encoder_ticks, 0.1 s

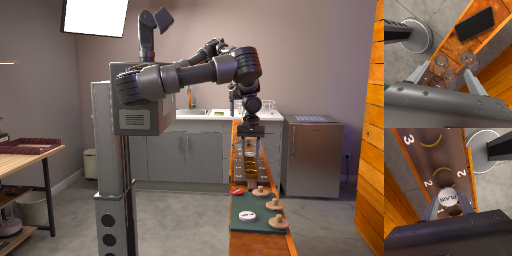R joints 102 -6 -111 90 -68 12 101, 475 32 1072, 0 0 -100, -100 7 0, 45. L joints 128 44 -121 124 -73 20 100, 439 311 1198, 0 0 -100, 91 41 0, 82. Torso joints 880. Base. Camera 399 -1245 1431, -13 97 -19, 99 13 -1
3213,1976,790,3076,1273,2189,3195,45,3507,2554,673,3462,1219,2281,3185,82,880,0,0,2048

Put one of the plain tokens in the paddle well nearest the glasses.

3205,1881,786,2957,1269,2222,3143,35,3507,2555,673,3463,1219,2281,3184,82,880,0,0,2048
